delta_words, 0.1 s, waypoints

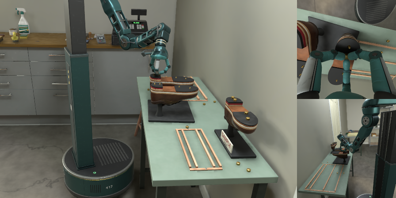R 73 465 1473, 0 100 -1, 24 0 97, 9, tips 0 -12 136, 11 6 137, -11 7 137. Base. Camera 657, 1 39 92, 100 -3 0

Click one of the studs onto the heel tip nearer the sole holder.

R down 18 ccw 1 open 2t500519483i474485473m526485473 B500500500
